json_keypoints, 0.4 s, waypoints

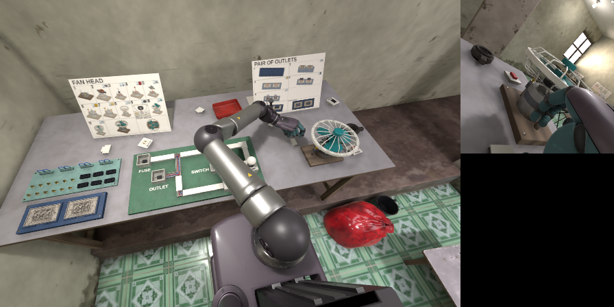R 518 -294 896, -25 -42 -87, -43 -76 49, 42, tips 15 18 124, 24 75 125, 6 75 125, -10 40 66, -21 39 59. Base. Camera 12 140 1606, 54 -11 -84, -20 -98 0
{"arm": {"points": [547.1, -243.6, 1001.0, 531.1, -270.8, 881.1, 504.2, -318.0, 911.6], "thumb": [14.9, 17.9, 124.3], "index": [23.6, 75.1, 125.4], "middle": [6.4, 75.3, 124.8], "ring": [-10.0, 40.2, 65.7], "little": [-21.3, 38.7, 59.2]}, "base": [0.0, 0.0, 0.000]}

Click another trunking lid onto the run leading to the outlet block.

{"arm": {"points": [537.5, -281.1, 964.7, 522.2, -307.4, 844.5, 495.2, -355.0, 874.5], "thumb": [15.3, 17.4, 124.4], "index": [23.5, 74.9, 125.5], "middle": [6.3, 75.4, 124.8], "ring": [-10.1, 40.3, 65.2], "little": [-21.0, 38.8, 58.4]}, "base": [0.0, -0.5, 0.000]}
